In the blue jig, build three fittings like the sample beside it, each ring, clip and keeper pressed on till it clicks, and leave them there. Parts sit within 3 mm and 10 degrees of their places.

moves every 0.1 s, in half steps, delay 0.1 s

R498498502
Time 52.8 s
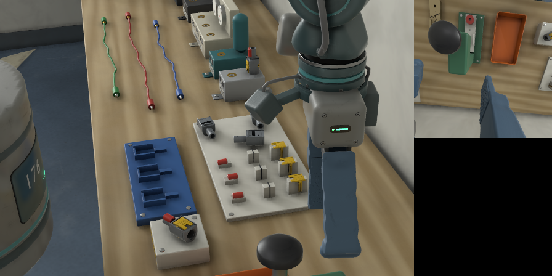C531 R529613394500600500499500600090e460491427

B495500500
B482500500
B467500500
B458500500
B461500500
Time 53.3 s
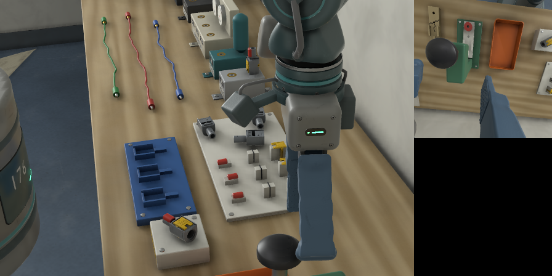C531 R520613394499600501499499600090e453491427

B473500500
hold
hold
hold
hold
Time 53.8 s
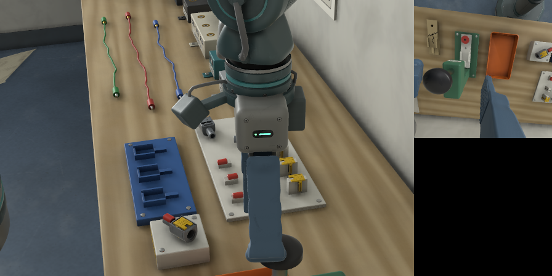C531 R512614394499600501499499600090e443491427

hold
hold
hold
hold
R498496502
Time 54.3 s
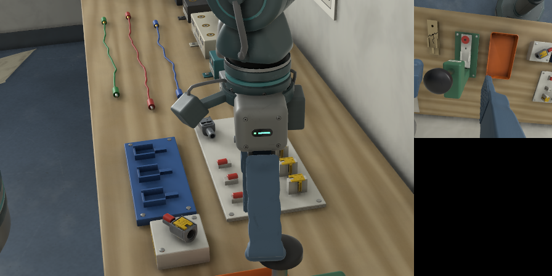C531 R511613394499600501499499600090e442491427

hold
Re498510502
R498496502e496516504
Re492520504
R498494502e492522506
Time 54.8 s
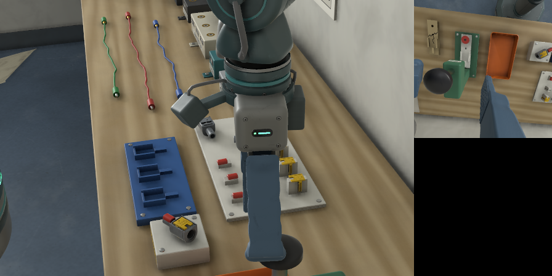C531 R511613394500600501499499600090e442492427

Re490526506
Re488528506
Re488530506
Re488532506
Re488534506
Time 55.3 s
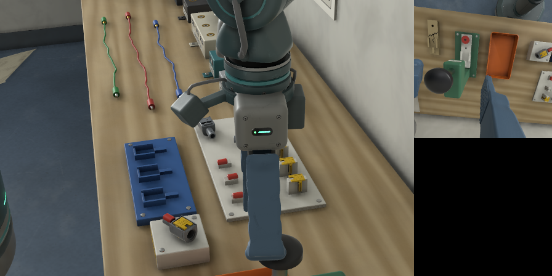C531 R511613394500600501499499600090e438498429

Re488534506
Re490534506
Re490534506
Re492532504
Re494530504
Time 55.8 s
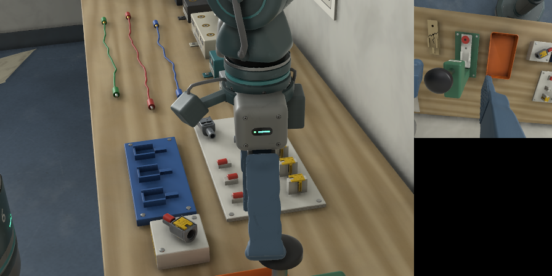C531 R511613394500600501499499600090e434505431

R498498502e496524502
Re498522502
hold
Re502512500
hold
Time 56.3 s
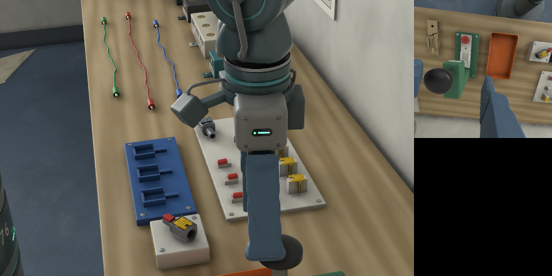C531 R511613394500600501499499600090e432511432

hold
hold
hold
R493498540500510500460
R490498578500518500460
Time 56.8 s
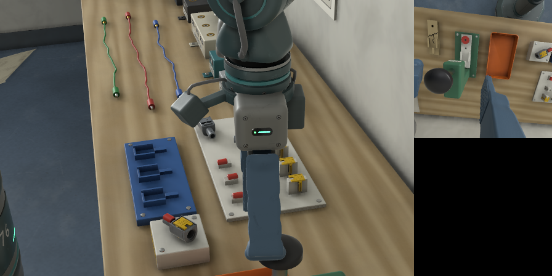C531 R511613394499600501500499600090e432511432

R488498606500524500460
R486502616500526500460
R488500612500528498475
R488496612502528498500
R486498612502526500500
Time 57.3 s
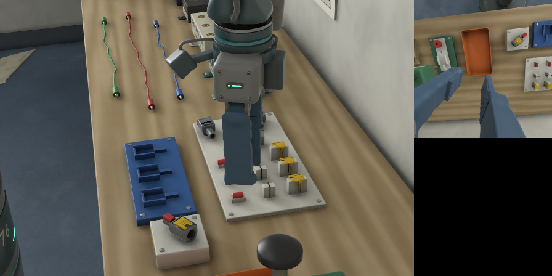C531 R508613421500600500522500597037e427505443

R486498612502526500500
R488498612502526500500
R488498612502526500500
R488498612502526500500
R488498612502528498500
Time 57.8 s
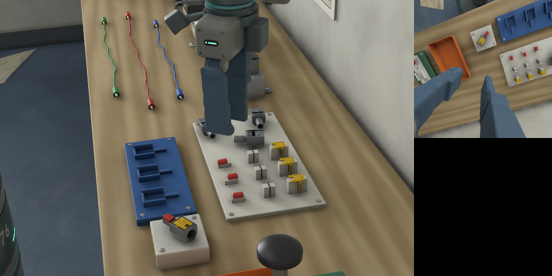C531 R506613449500600500545500589037e423502454

R486498612502528498500
R486498612500528500500
R488498610502526500500
R488498610502526500500
R488498610502526498500
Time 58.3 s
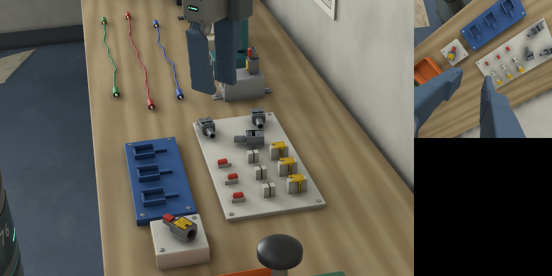C531 R503613477500600500565500576037e421501464

R488498612502528498500
R488498610502528500500
R488498608502526500500
R488498608502526500500
R486498610502526500500
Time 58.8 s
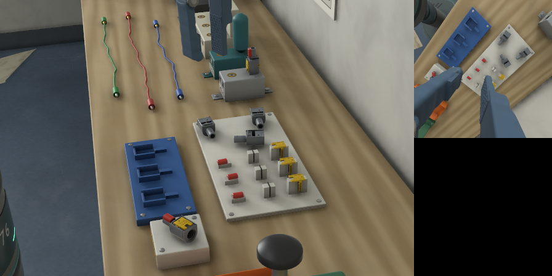C531 R500613505500600499581500558037e422503474

R486498610502528500500
R488498606502526500500
R490498588502522500500
R491498566502516500500
R493500542502512498500
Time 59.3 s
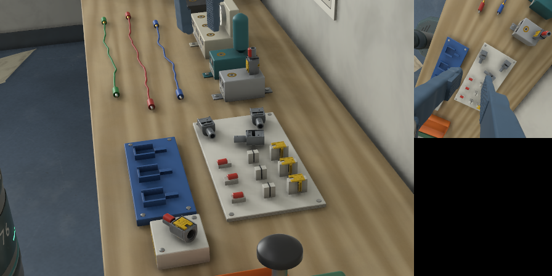C531 R497614531500600499592501539037e424507486

R495498526502508498500
R496498512
R498498502
hold
hold
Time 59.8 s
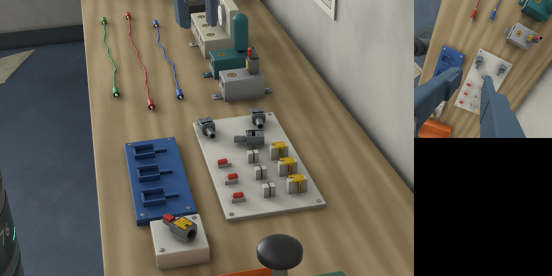C531 R497614537500600500594500534037e425508489

hold
hold
hold
R498496498
R496494496
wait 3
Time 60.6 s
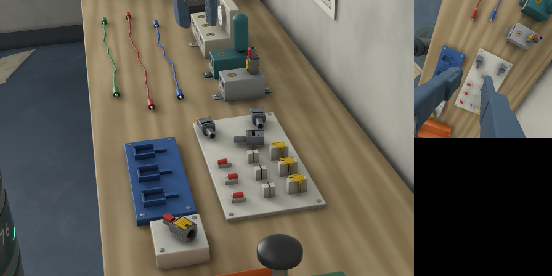C531 R497613536500600500594500534037e424508489

hold
R498502498
R498514498e504520502
R498528498e504536502
R498540498e504548502
R498546498e506548502
R498554498e508550504
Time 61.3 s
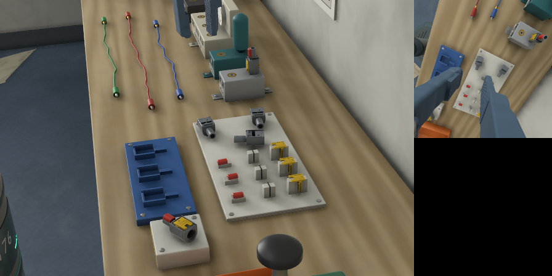C531 R497619536500600500594500534037e424513489

R498550498e506548504
R498544498e504546502
R496536498e502544500
R496538498e502546502
R498540498e504548502
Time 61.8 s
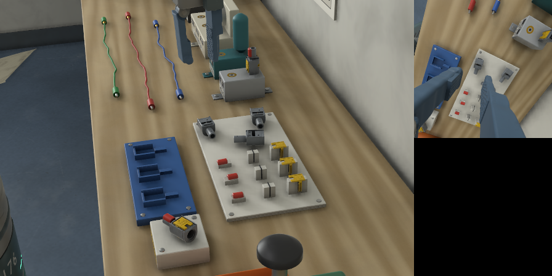C531 R497632536500600500594500534037e425525489

R498542498e504548502
R498540498e504548502
R498542498e504548502
R498542498e504548502
R498542498e504548502
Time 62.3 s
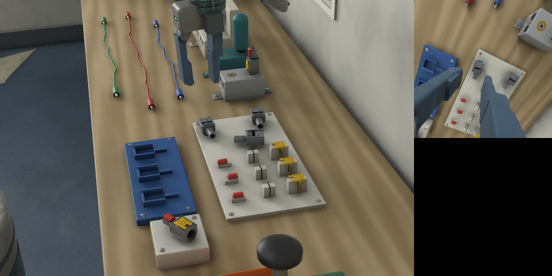C531 R497643536500600500594500534037e425536489

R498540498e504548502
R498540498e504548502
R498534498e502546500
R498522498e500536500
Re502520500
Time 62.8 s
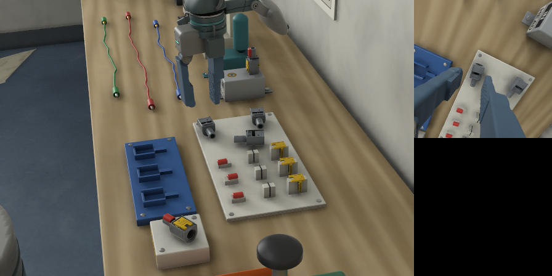C531 R497654536500600500594500534037e425548489

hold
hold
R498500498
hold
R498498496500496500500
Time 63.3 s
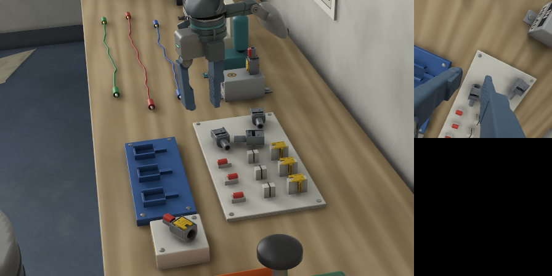C531 R497655536500600500594500534037e424550489

R504498492500470500500
R510498488500440500500
R512498486500422500500
R512498486500418500500
R512498486500418500500
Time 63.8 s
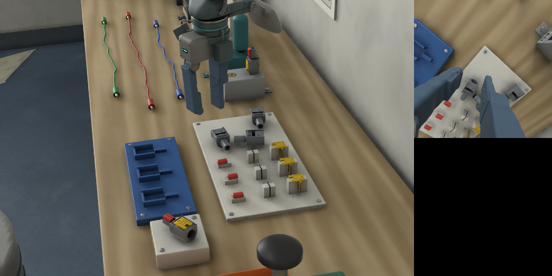C531 R498655535500600500576500564037e425550488

R512498484500418500500
R512498484500418500500
R510498484500418500500
R510498484500418500500
R512496484500418500500
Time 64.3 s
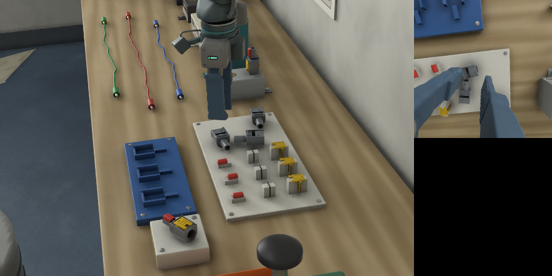C531 R502656531500600500514500599037e427551487

R512496484500418500500
R512498486500418500500
R512498486500416500500
R512498484500416500500
R512498484500418500500
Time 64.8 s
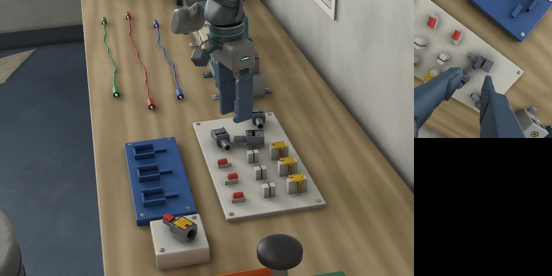C531 R506656528500600501444499583037e429552486

R512498484500418500500
R512498484498418500500
R512498484498418500500
R512498484500418500500
R512498484500418500500
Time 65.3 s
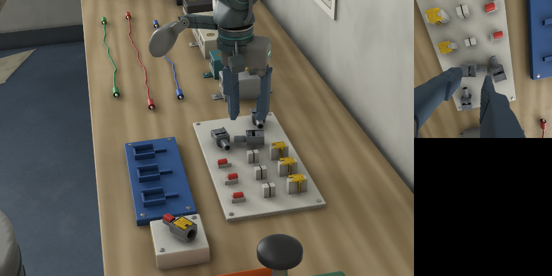C531 R509656524499600501403499524037e431553485

R512498484500418498500
R512500486500418498500
R512500486500418500500
R512502484498418500500
R510504484498418498500
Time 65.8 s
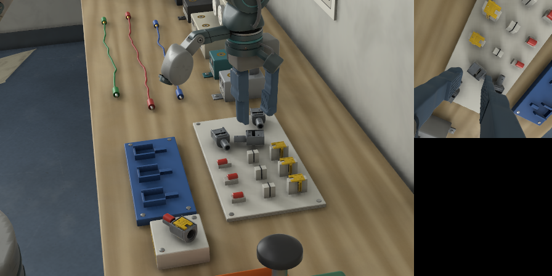C531 R513656521499600501412499453037e434554484

R510506486500418498500
R508508488500418498500
R508510488500420500500
R504510492500432500500
R502508494500446498500
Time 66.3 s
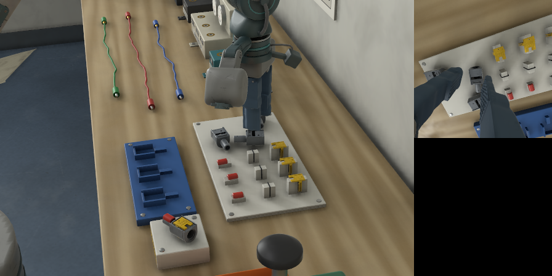C531 R516659518499600500466500406037e436555483

R500506496500464498500
R498502498500476498500
hold
R498498498500496500500
hold
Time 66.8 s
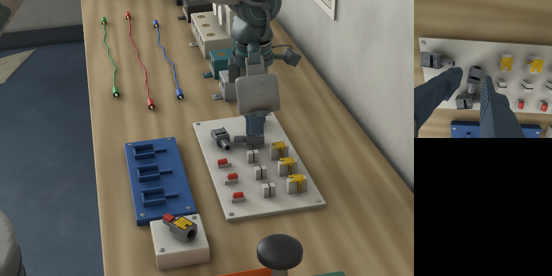C531 R516661517500600500497500400037e437556483

hold
hold
R500502500
R502508500
R500520500500498498500
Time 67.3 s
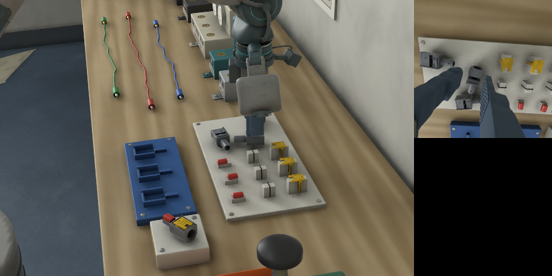C531 R517661517499600500497500400037e437556483

R498528498
R498524500
R500514504
hold
R498500500
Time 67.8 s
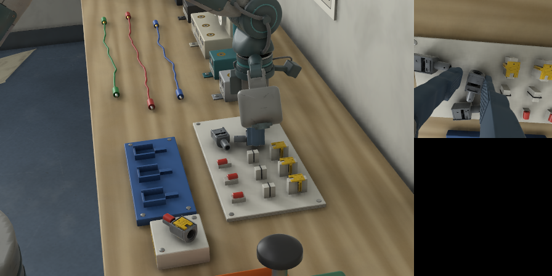C531 R517667518500600500498500400037e439558485

hold
R498498498500500500463
hold
hold
hold
hold
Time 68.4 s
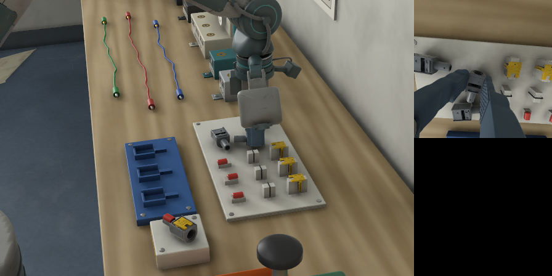C531 R517667518500600500498500400026e439558485

hold
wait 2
R498474498
R496454498502506500500
R488438492502534502500
R478442482500564502500
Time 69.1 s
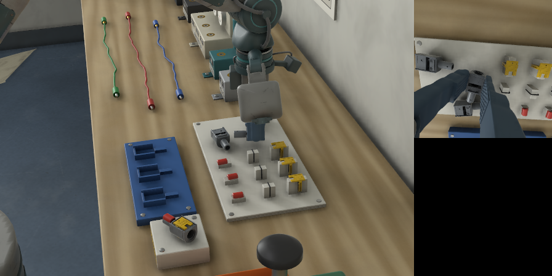C531 R517663518500600500496500400025e438557484

R465454469500580504500
R453470461500584504500
R445486457502584504500
R445494457502584504500
R445498457502584504500
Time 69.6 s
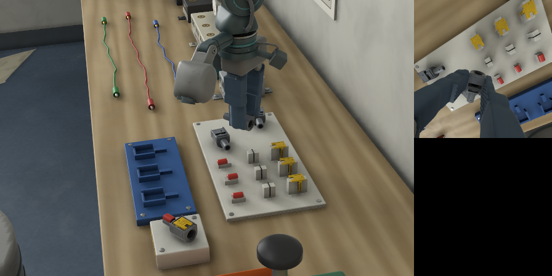C531 R508654511498600501436500423025e428549478

R445498457502584504500
R445496457502584502500
R443496457502584502500
R445498455502584502500
R445498455502584502500
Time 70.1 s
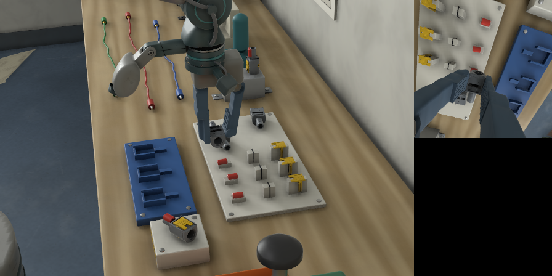C531 R494653500499600504401499488025e416542471

R445498457502584502500
R445496457502584500500
R447498457502582500500
R447500457502582500500
R449510459502584500500
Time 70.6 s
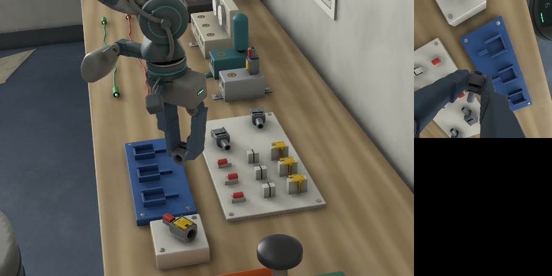C531 R480653489503600506419499559025e402536465

R453520463502582498500
R465528473502570498500
R478530484500552498500
R492524492500534498500
R496516498500522500500
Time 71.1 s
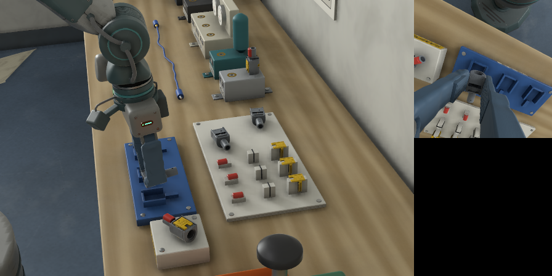C531 R470660481507600504474498596025e395535462

R496506500500512500500
hold
hold
hold
hold
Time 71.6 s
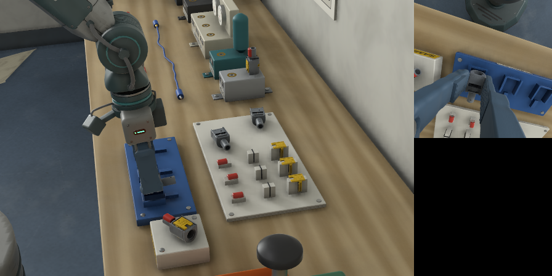C531 R470661481507600503481498598025e395535463

hold
hold
R500498500
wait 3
R500508498500498500500
R502514496
R498514496
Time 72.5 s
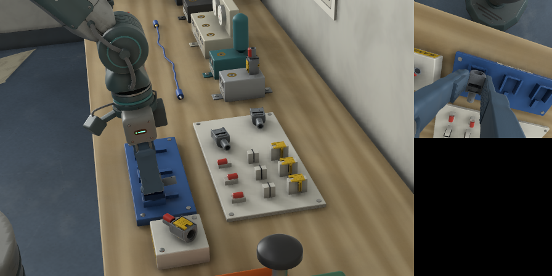C531 R470662481507600503480498598025e396535463

R494506498498500502500
R494502500498500506500
R496504500498500512500
R498508500498500512500
R498508500498500510500
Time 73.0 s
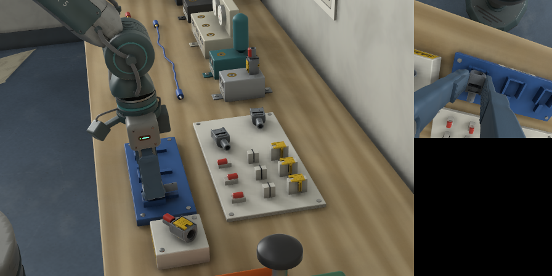C531 R471665481504600502480499598025e400536464

hold
R498502500500500502500
hold
hold
R498500498502500500510
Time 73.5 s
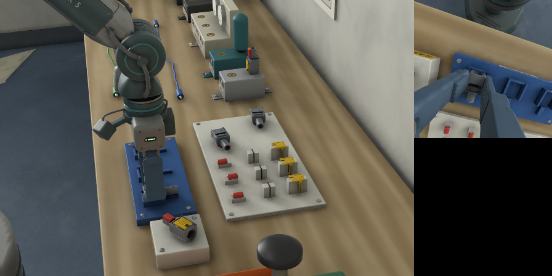C531 R471665481499600501480499598025e403537464

R498500498502500500509
hold
R498500500
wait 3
R498496502
R498484502
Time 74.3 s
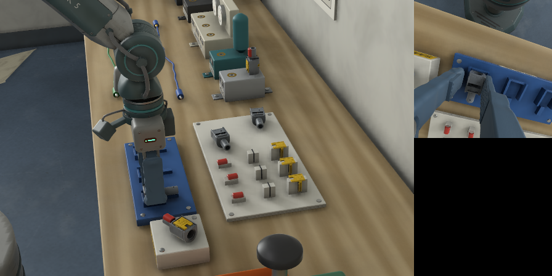C531 R471665481499600502480498598035e403537464

R498464502
R508454512500512500503
R525460535500536500500
R543476557498556502500
R552488573498568502500
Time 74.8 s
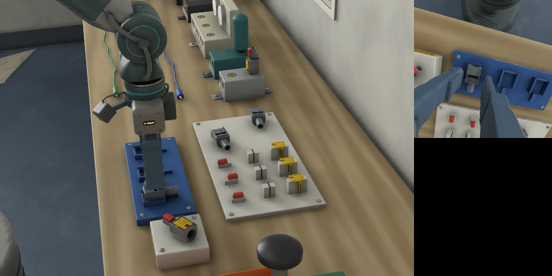C531 R473658484499600502491498600038e400536464

R556496579500572500500
R558498579502572498500
R558498579502572498500
R558498579500574498500
R558498579500574498500
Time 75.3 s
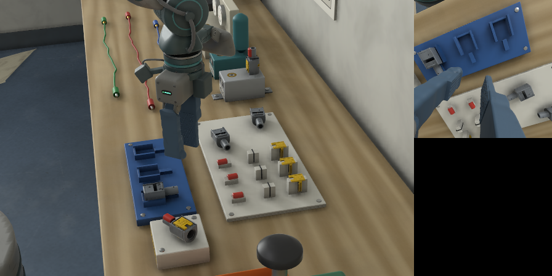C531 R488657504499600501550500586038e414541473

R558498579500572498500
R551502571502566498500
R541506557502554498500
R527510537502538498500
R514512520500524500500
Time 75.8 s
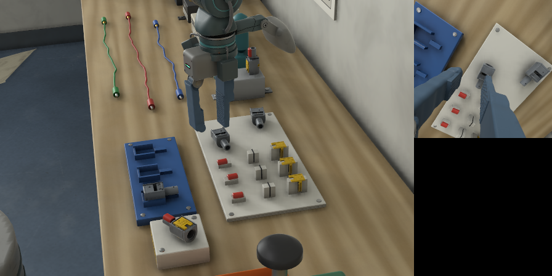C531 R501658522499600500590501543038e427549483

R504510506500514500500
R500504500
hold
hold
hold
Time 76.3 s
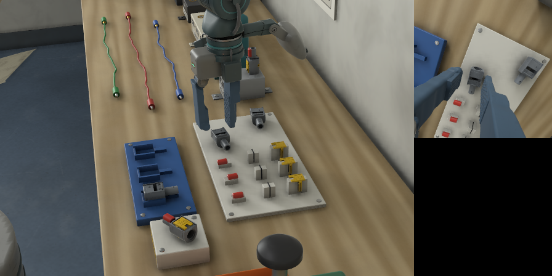C531 R503660525499600500595501532038e429552486

hold
R500516498
R500534498
R498536498500502500500
R494518498
hold
